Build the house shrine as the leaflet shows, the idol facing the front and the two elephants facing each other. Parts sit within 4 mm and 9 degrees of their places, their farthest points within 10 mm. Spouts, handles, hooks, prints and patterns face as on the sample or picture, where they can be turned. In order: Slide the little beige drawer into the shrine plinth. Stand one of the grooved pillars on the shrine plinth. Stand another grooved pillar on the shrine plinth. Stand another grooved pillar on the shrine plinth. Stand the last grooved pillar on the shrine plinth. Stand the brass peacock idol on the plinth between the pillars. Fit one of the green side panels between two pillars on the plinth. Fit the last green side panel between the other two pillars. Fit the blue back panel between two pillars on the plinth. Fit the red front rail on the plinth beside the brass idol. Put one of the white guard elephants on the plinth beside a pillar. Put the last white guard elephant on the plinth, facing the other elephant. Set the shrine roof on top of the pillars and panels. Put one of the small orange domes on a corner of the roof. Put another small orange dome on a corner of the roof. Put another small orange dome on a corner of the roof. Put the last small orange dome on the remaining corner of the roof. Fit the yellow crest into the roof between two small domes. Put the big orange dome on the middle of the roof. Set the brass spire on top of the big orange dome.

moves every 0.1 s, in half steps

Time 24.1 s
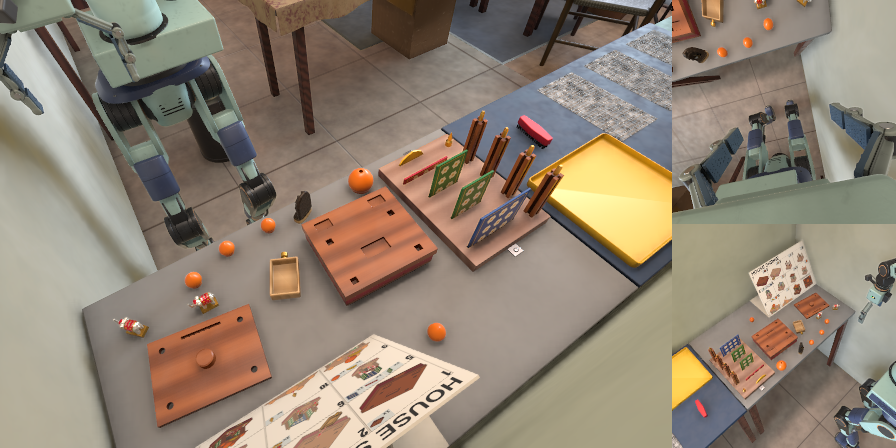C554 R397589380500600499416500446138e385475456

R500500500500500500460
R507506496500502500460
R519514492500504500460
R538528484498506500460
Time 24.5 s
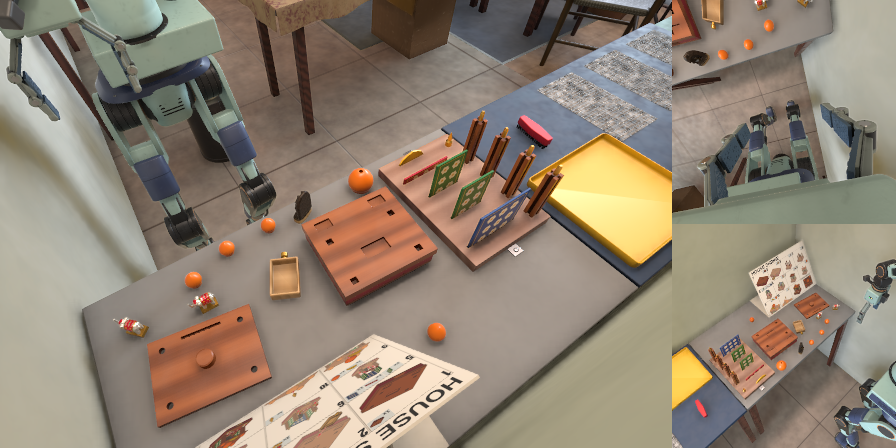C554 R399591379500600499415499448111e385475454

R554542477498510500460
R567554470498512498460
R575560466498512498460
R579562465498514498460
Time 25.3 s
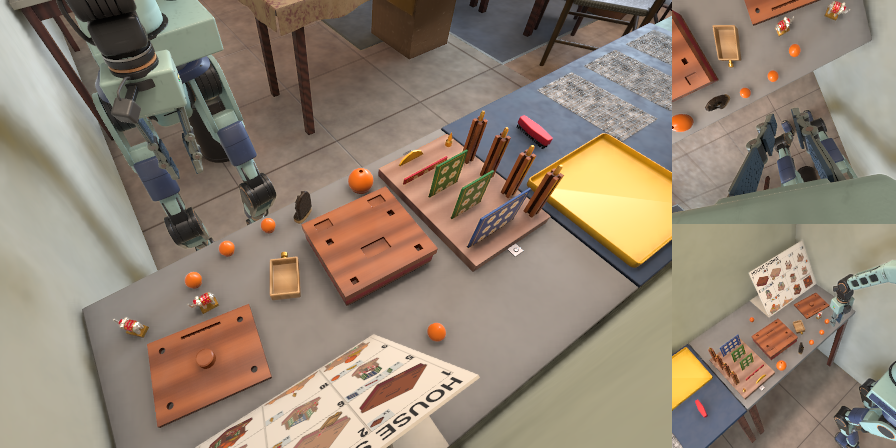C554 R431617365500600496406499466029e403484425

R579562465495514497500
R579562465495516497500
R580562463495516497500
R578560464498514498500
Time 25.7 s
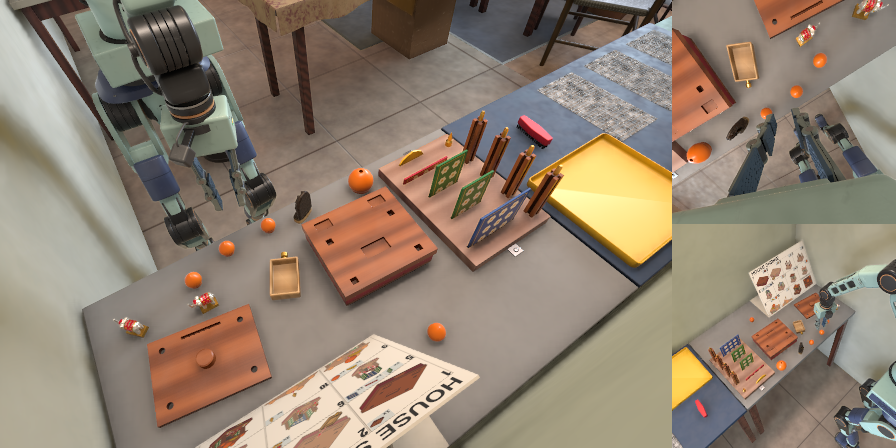C554 R449631357501600494403499477029e416495414

R579562465498514498500
R575560466495512497500
R571556467495512497500
R556546474495510497500
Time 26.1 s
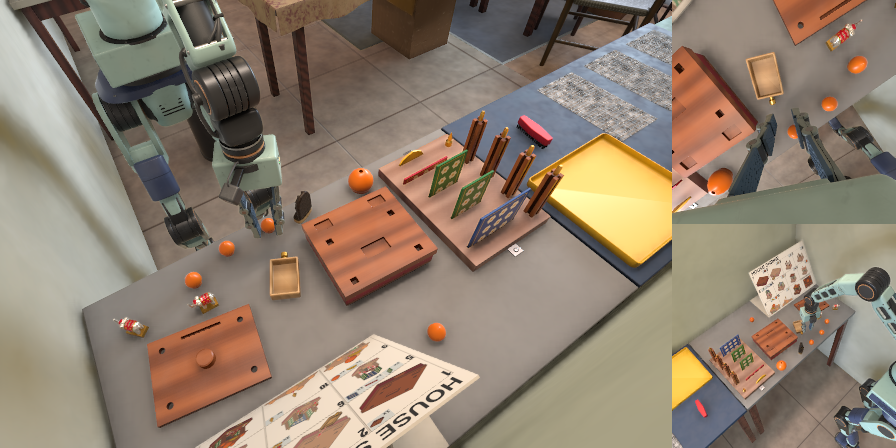C554 R464643349501600492401500486029e429509407

R539538482498508498500
R520528490498504498500
R509522494
R502512498
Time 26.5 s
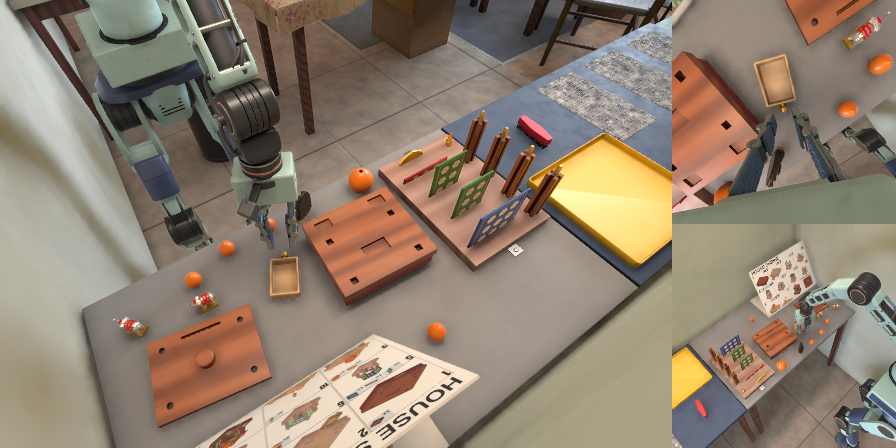C554 R469649347501600491401500489029e434516405

hold
hold
hold
R500502500
R500514498
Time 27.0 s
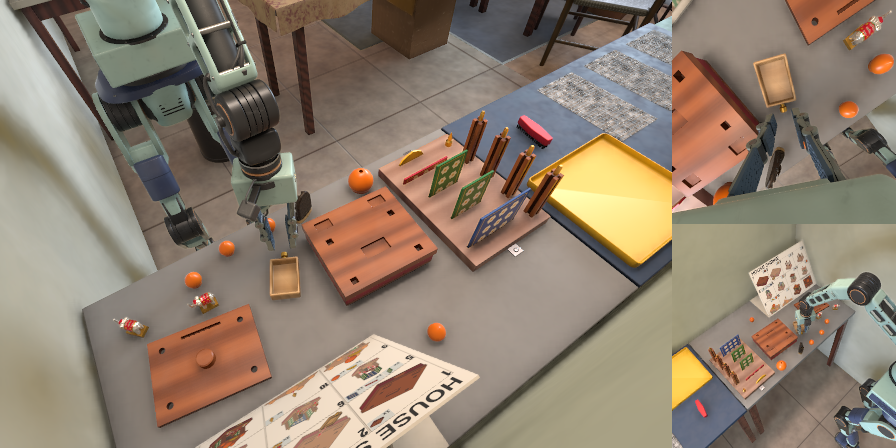C554 R468650348501600491401500489029e434516404

R502526498500502500500
R502532498
R500532498
R498526500
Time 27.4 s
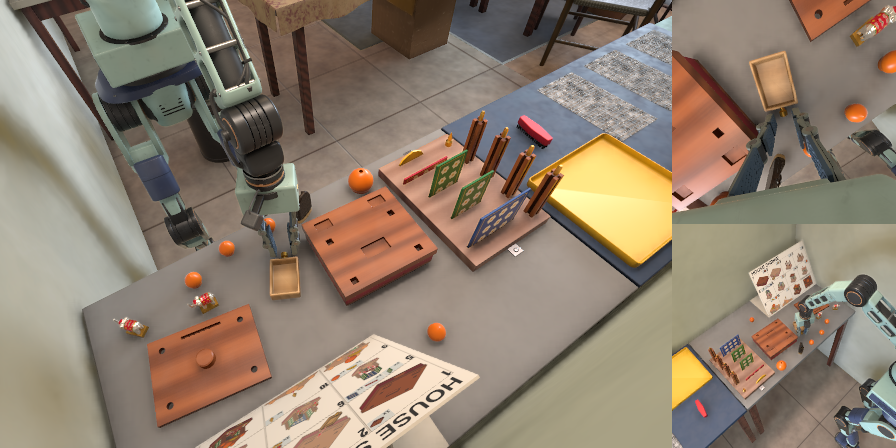C554 R469656347501600491401500490029e436520402

R500516500
hold
hold
R500500500498500498471
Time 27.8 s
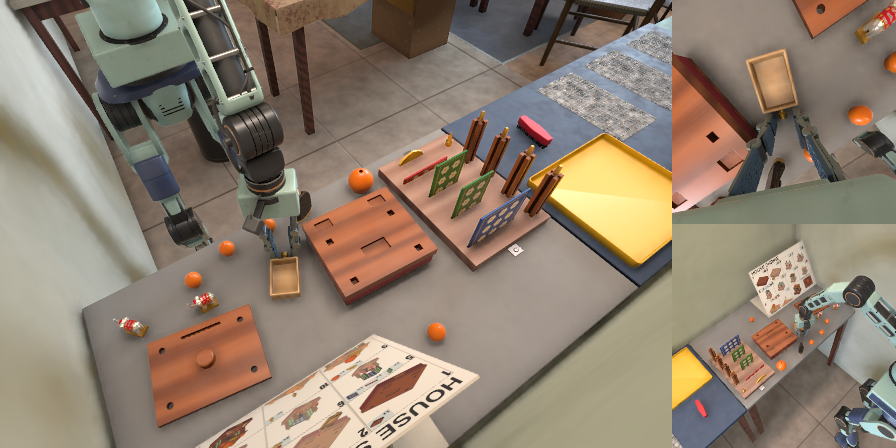C554 R469658347501600491401500490029e437522402

hold
R500500500500500500500
R500500500
hold
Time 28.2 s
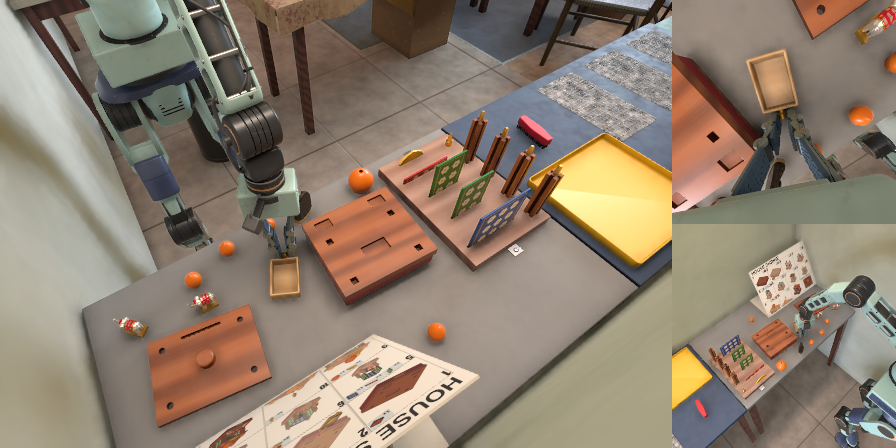C554 R469658347502600490401501490013e437521402

hold
hold
hold
R500484500
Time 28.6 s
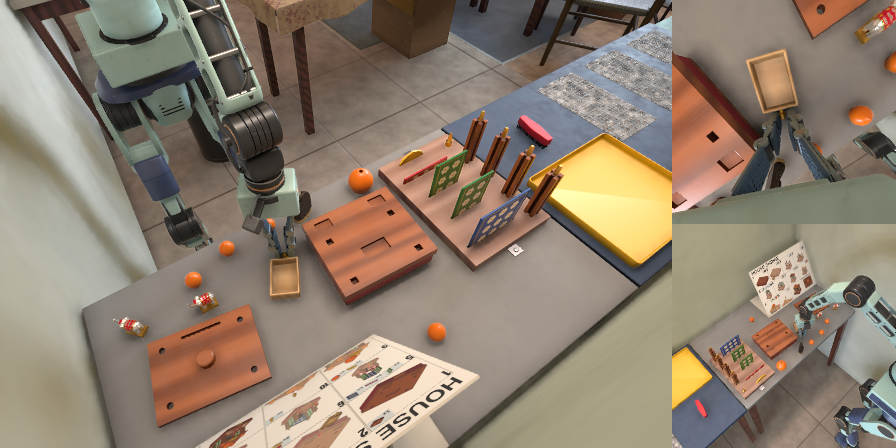C554 R469658347502600491401501490012e437521402

R500464500
R501438504
R504424511500498500500
R512420530500492502500
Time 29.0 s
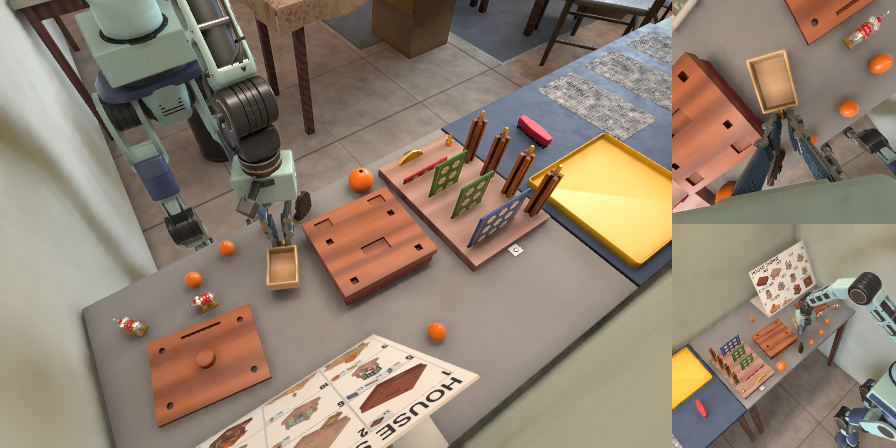C554 R469648348502600490401501489012e434513406

R520428549500486502500
R531448571500482500500
R535472589502478500500
R538490596502476502500
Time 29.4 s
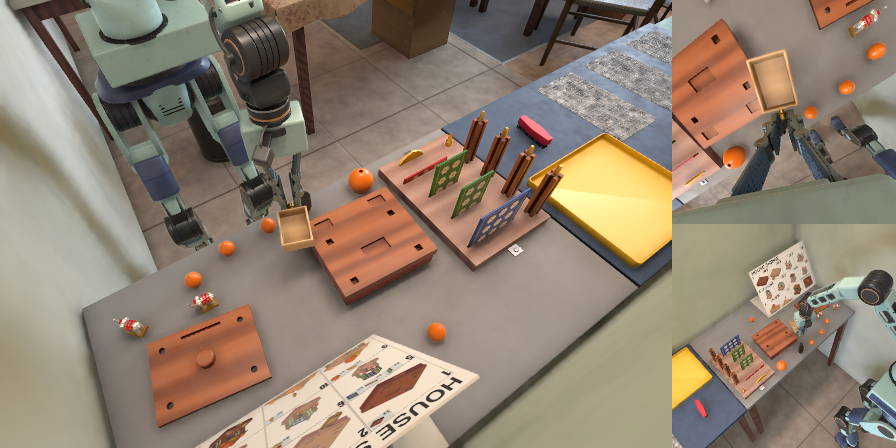C554 R475635363503600491403501476012e432503417

R540498596500476500500
R538504594500476500500
R537510592500476500500
R533528579502480500500
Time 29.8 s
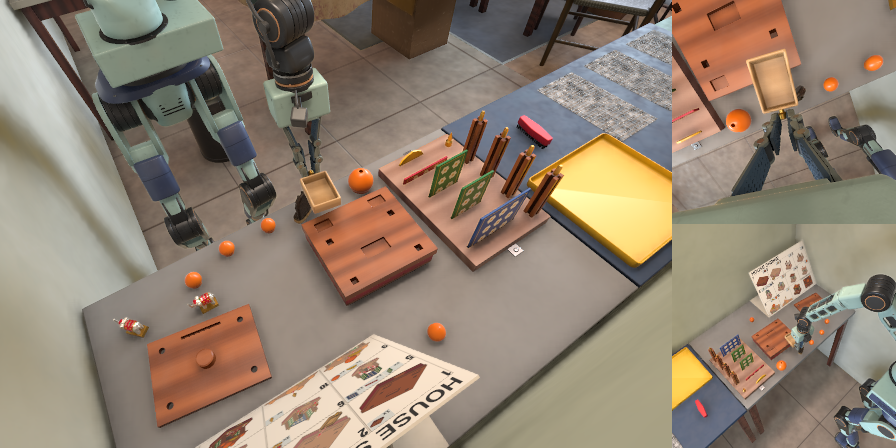C554 R484635383504600491409500459012e436500426

R525544560502484500500
R514560536
R505566513500496500500
R500562502
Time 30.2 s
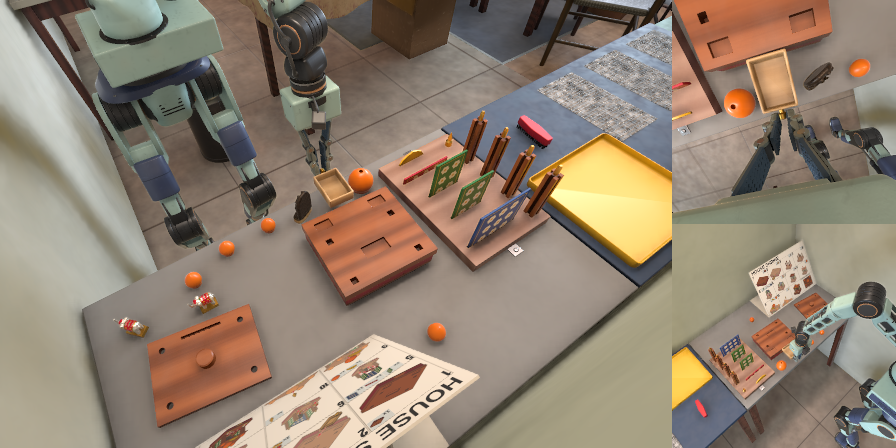C554 R487645392505600492412500452012e443506426

R500548500
R500530500
R500520500
hold
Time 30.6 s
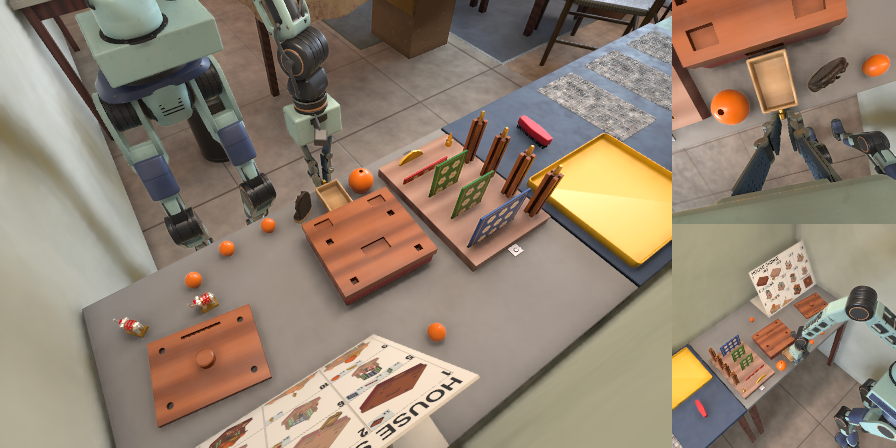C554 R487655392505600492412501452012e446511424

hold
R500500500
hold
hold
R499502496498494500500
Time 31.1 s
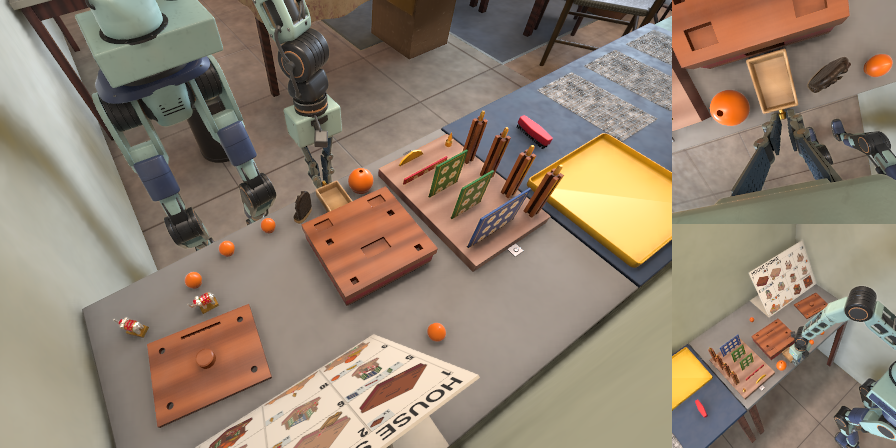C554 R488656392505600492413500451012e446511424

R500504492498490500500
R500504492500492500500
R503502493
R503500495
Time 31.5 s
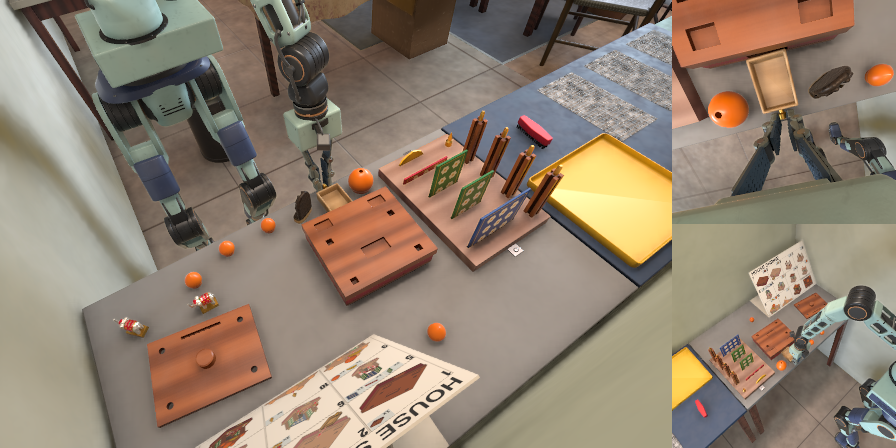C554 R488656390505600492415500447012e446512423

R503500495
R501500496
R501498496
R503498495
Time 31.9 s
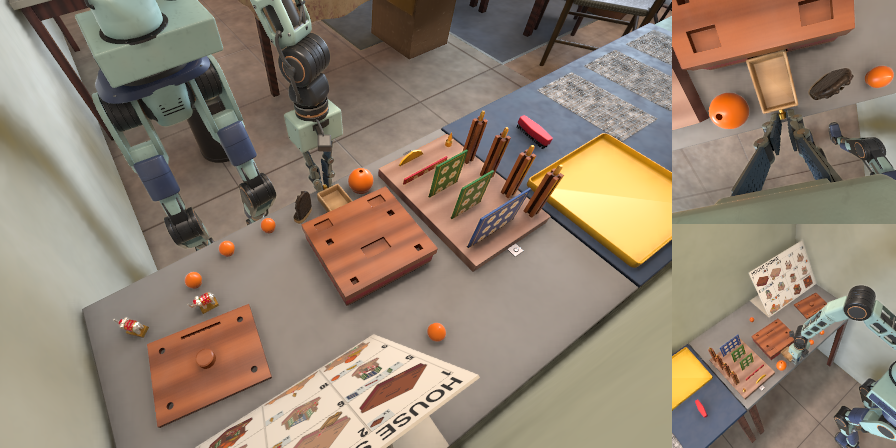C554 R488656390505600493415500447012e446512422

R500500500
hold
hold
hold
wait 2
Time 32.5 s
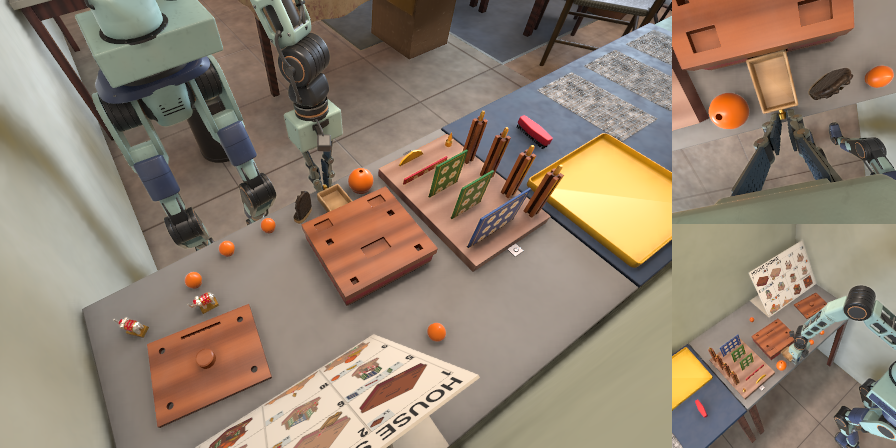C554 R488656390505600492415500447012e446512422

R500496500
R500492500
R500490502
R500490500
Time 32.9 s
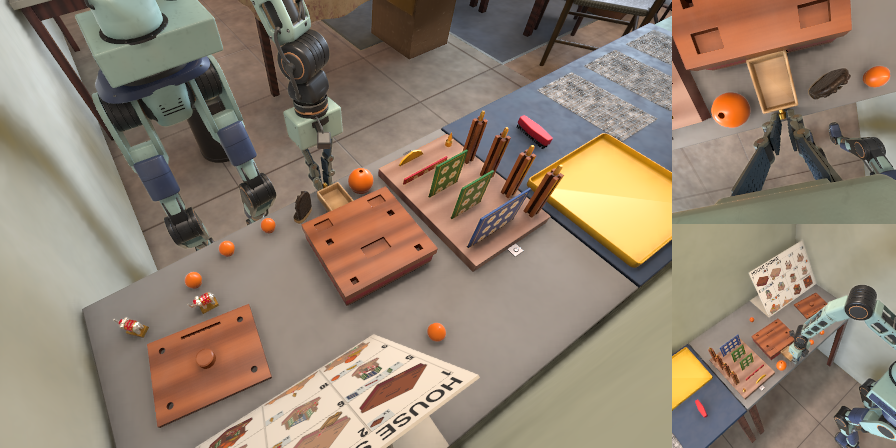C554 R488655390505600492415500447012e446511423

hold
R501498496
R497500495
R493502493
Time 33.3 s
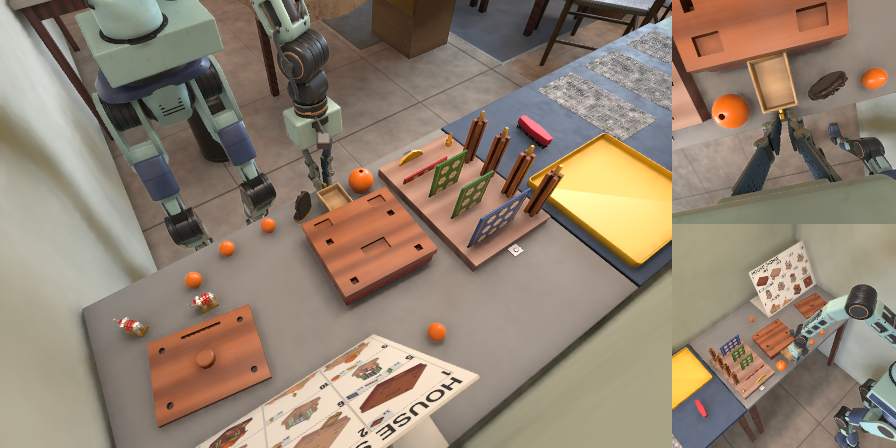C554 R487655389505600492415500447012e445511422

R494502493
R498500492
R501500494
hold
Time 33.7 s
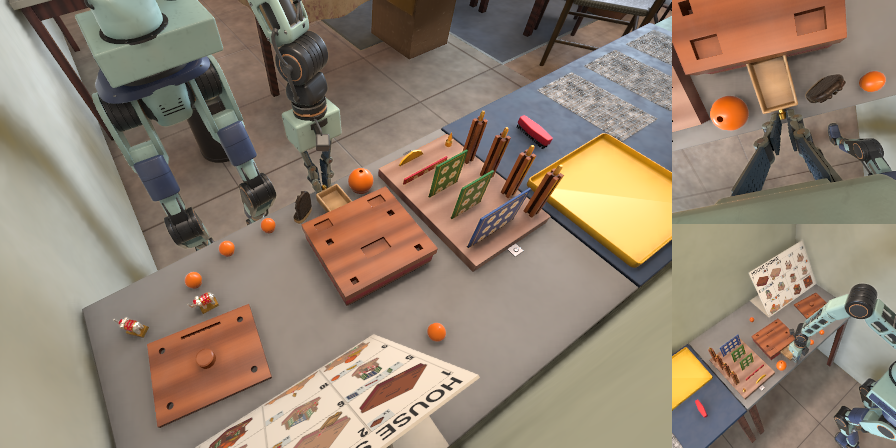C554 R487655388505600492415500447012e445511421

hold
R509502494500506500500
R518502486500510500500
R525502474500508500500
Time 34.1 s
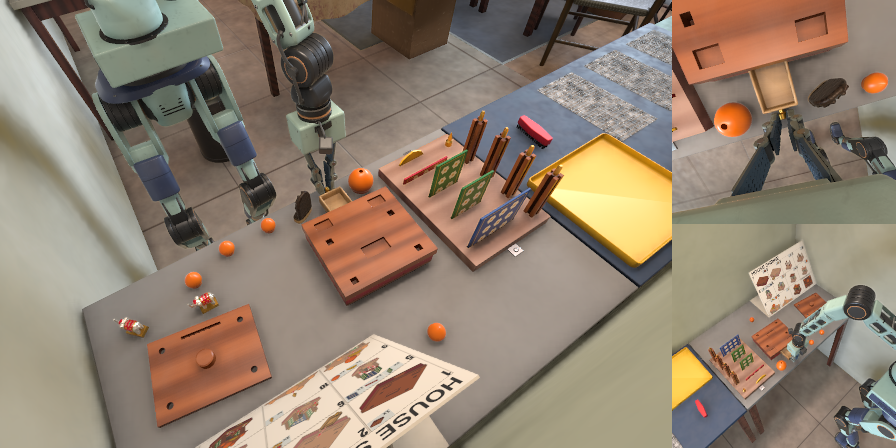C554 R490655386505600492413500451012e446512421

R529502461500504498500
R530502455500502498500
R527500454
R523500461
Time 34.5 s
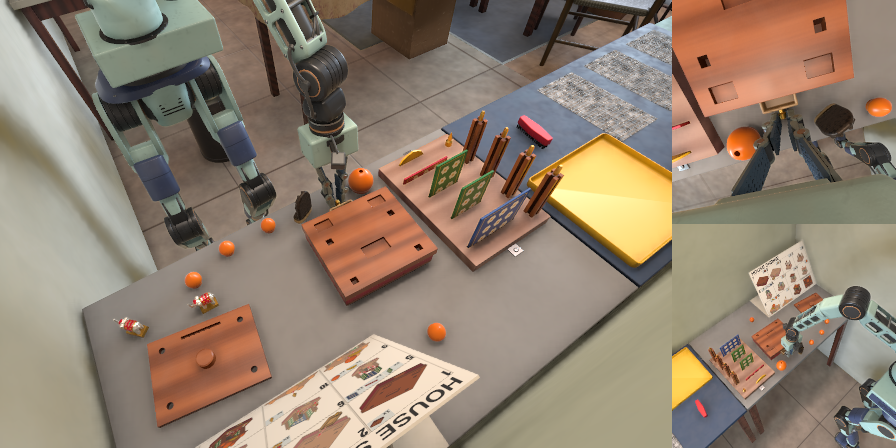C554 R495655377505600492412500452012e447518417

R518500468
R512500479
R507500486
R505500495
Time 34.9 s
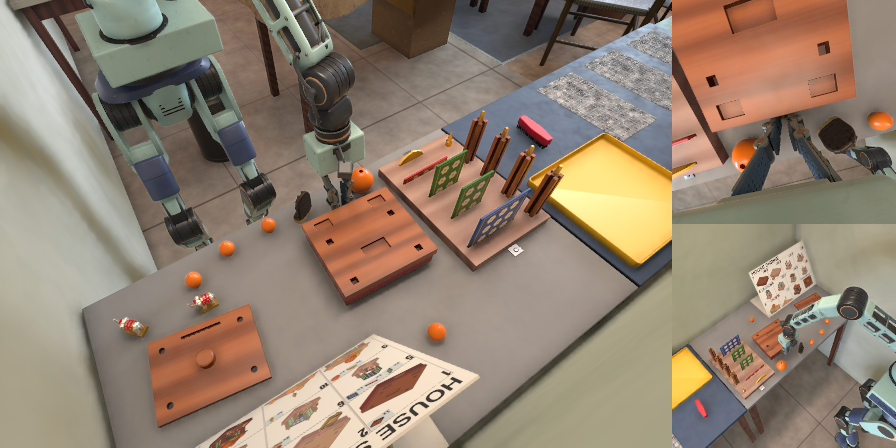C554 R498655372505600492412501452012e448521415

hold
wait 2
R500500498500500500513
hold
hold
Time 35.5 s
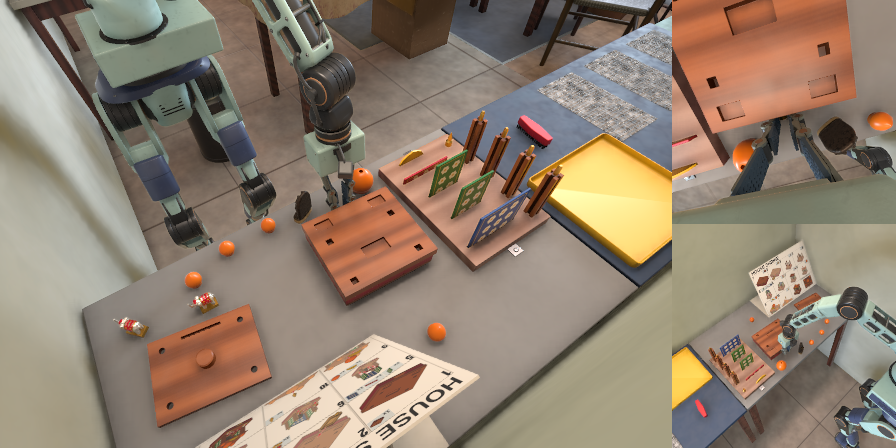C554 R498655372505600492412501452022e448521415

hold
R500500502
hold
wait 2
R497488505
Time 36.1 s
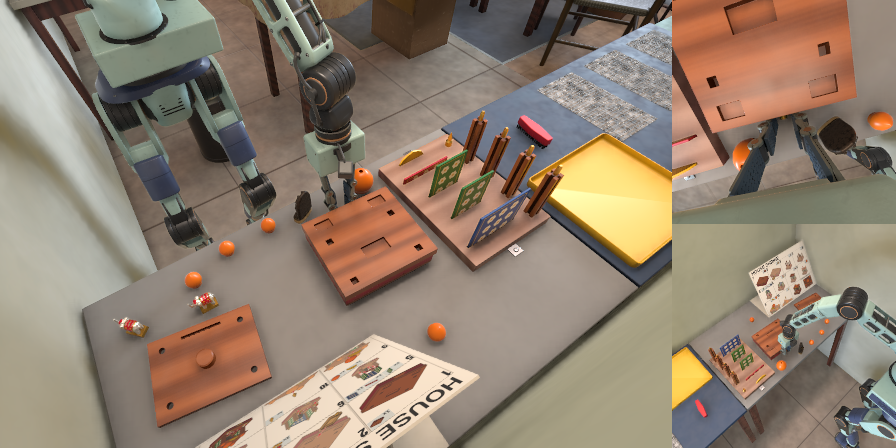C554 R498655372505600492412501452026e448521415

R494472509
R492458512
R494448511
R495434507
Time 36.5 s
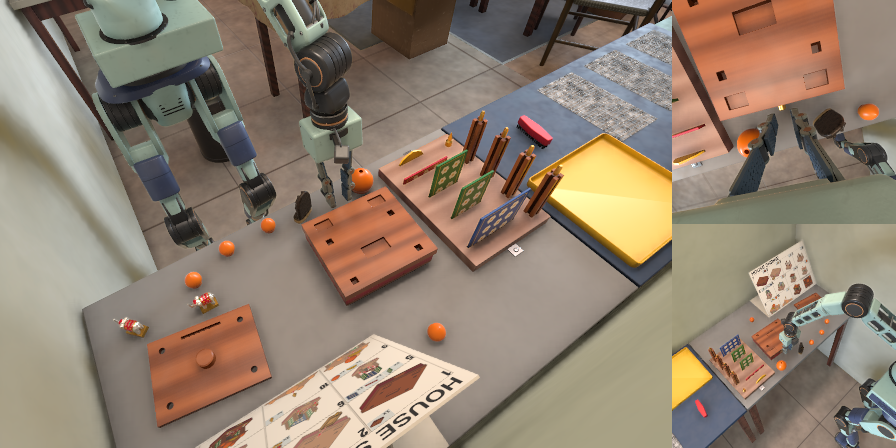C554 R497649374505600492412501452026e445514418

R498422502
R500422500
R502430498
R505448493
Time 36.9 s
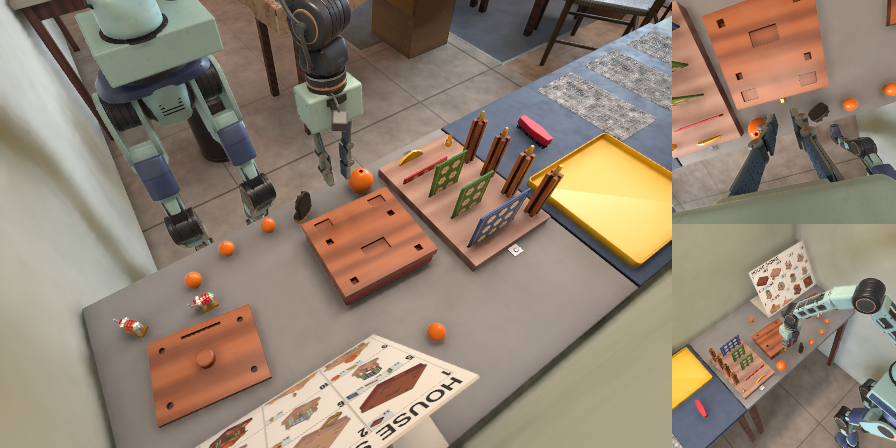C554 R497631375506599491412501452026e439505422

R506462491
R506480491
R506490489
R503498493
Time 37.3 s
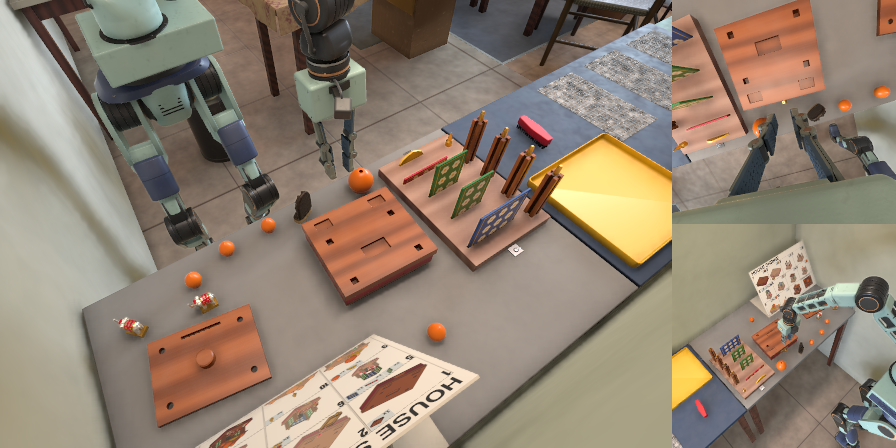C554 R498625373505600492412501452026e438504422

hold
hold
hold
B504503500
B511509500
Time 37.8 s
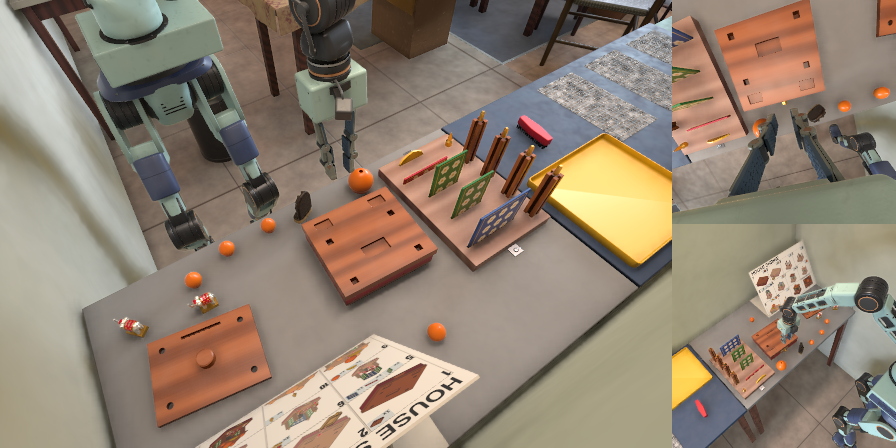C554 R498625372505600492412501452026e439504421

B520516500
B528522500
B534527500
B538531500
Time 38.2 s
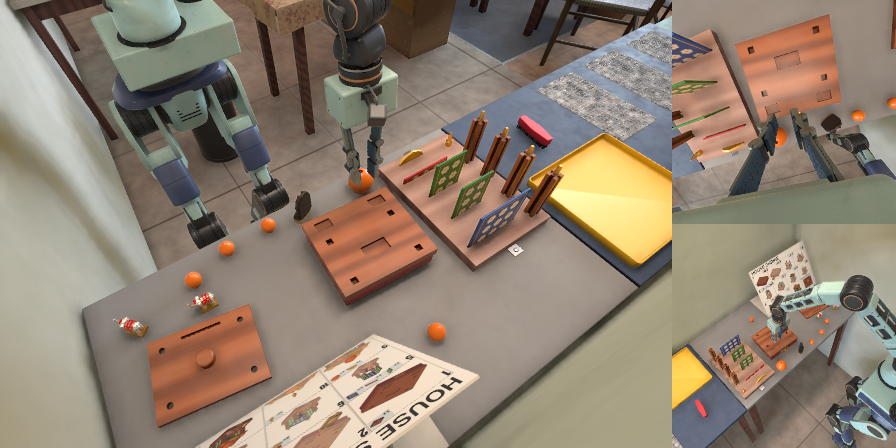C554 R512625367505600492412501452026e452504417

B542534501
B544535501
B544535500
B542533500
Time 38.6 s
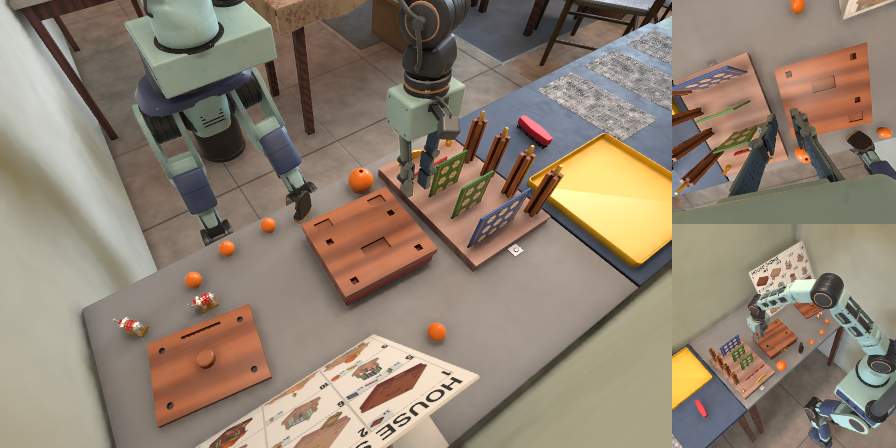C554 R535625360505600492412501452026e475504409

B538530500
B534527500
B528522500
B521517500
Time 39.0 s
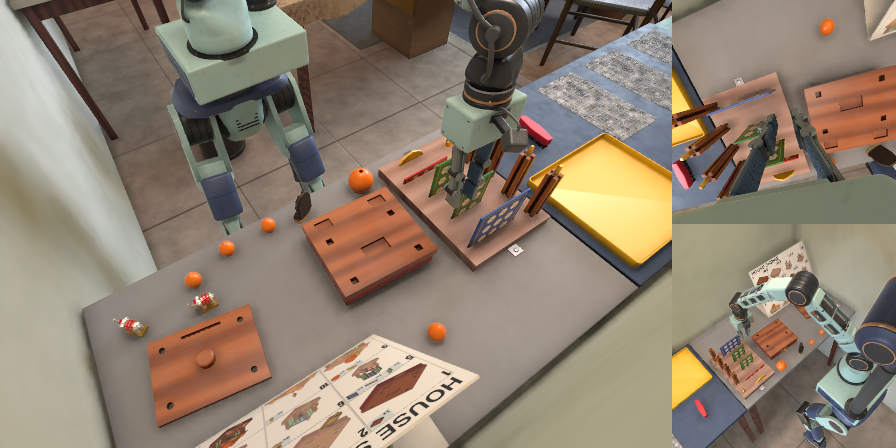C554 R553625354505600492412500452026e493504403

B514511500
hold
hold
hold
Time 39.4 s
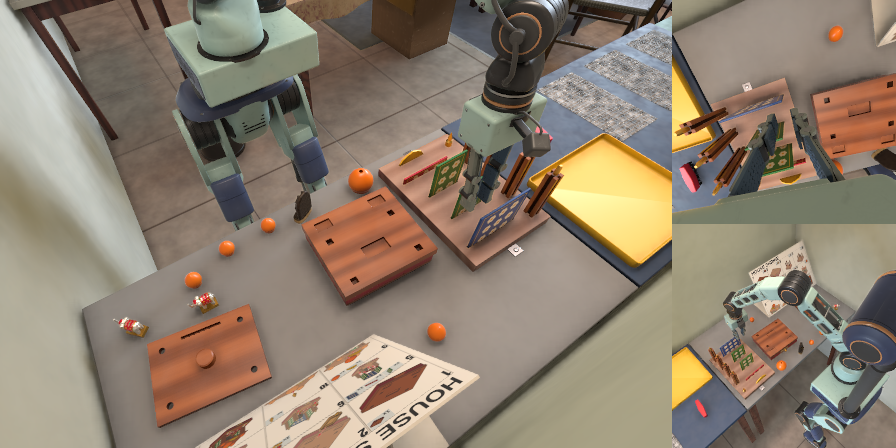C554 R557625352505600492412500452026e497504402

hold
hold
hold
R506494511500500500493
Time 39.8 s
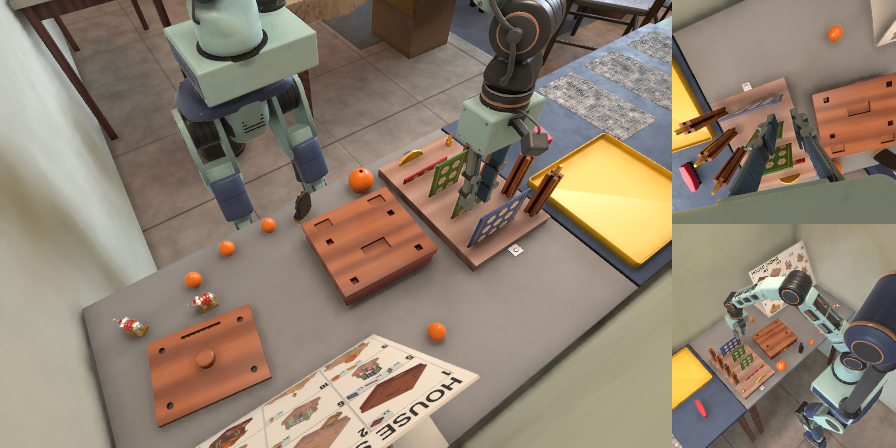C554 R557625352505600492412501452026e497504402

R515490525502498502500
R526484548
R535480562502498502500
R542474575505496503500
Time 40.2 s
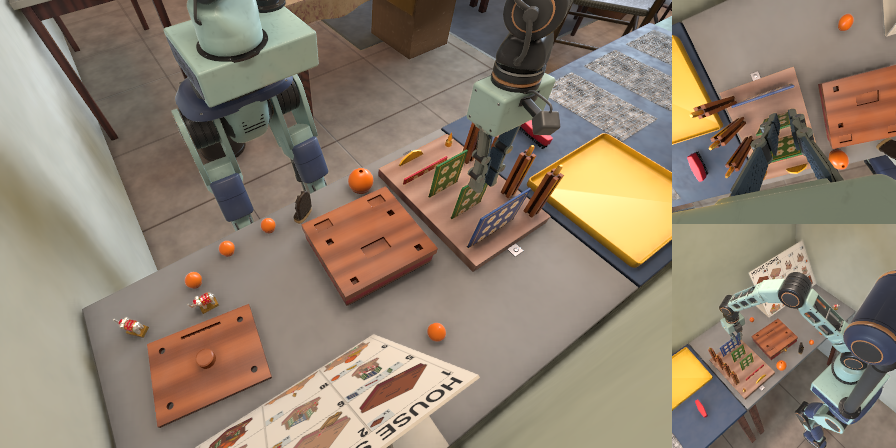C554 R561623360505600493413501451019e499503406

R547472582505494503500
R548474584505496503500
R548472586505496503500
R545474581505496503500
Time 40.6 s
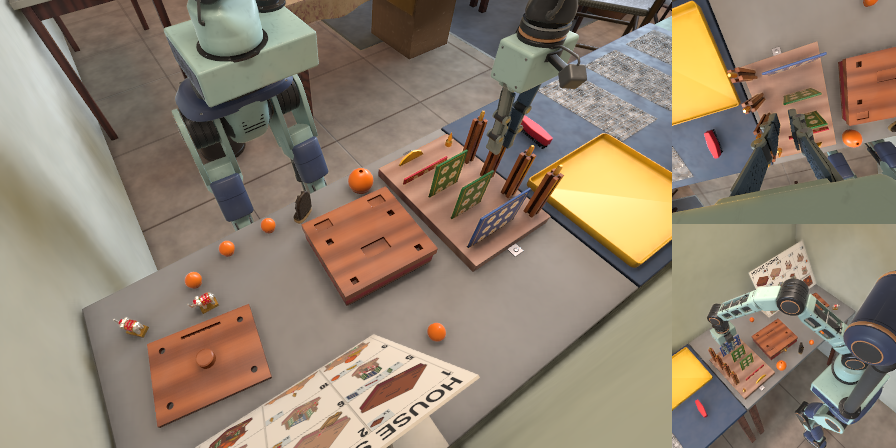C554 R572617377503600496414500449019e502502414

R541480569505496503500
R531490553
R519498535502498502500
R510506518
